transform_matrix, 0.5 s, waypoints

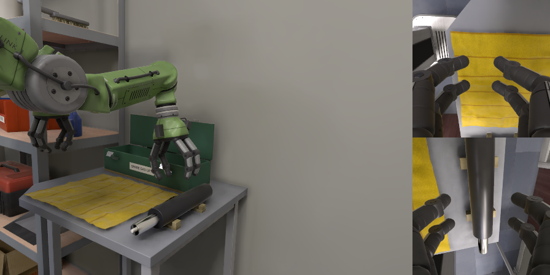R 440 -233 116, 1 -23 -97, 3 -97 23, 75, tips 19 -46 147, 18 46 147, -18 45 147, -18 -46 147. L 324 156 146, 0 0 -100, 100 1 0, 30, tips 18 23 147, 18 -23 146, -18 -23 146, -18 23 147. Base. Camera -120 -673 332, 84 53 -16, 54 -84 5
right matrix: 1.000 0.029 0.009 0.440 0.030 -0.974 -0.225 -0.233 0.002 0.226 -0.974 0.116; gripper: 0.075; thumb: 0.019 -0.046 0.147; index: 0.018 0.046 0.147; middle: -0.018 0.045 0.147; ring: -0.018 -0.046 0.147
left matrix: -0.014 1.000 0.003 0.324 1.000 0.014 -0.001 0.156 -0.001 0.003 -1.000 0.146; gripper: 0.030; thumb: 0.018 0.023 0.147; index: 0.018 -0.023 0.146; middle: -0.018 -0.023 0.146; ring: -0.018 0.023 0.147
base: 0.000 0.000 0.000

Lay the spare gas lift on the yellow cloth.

right matrix: 1.000 0.029 0.011 0.439 0.030 -0.974 -0.226 -0.243 0.004 0.226 -0.974 0.071; gripper: 0.053; thumb: 0.019 -0.032 0.146; index: 0.018 0.028 0.146; middle: -0.018 0.028 0.146; ring: -0.018 -0.028 0.146
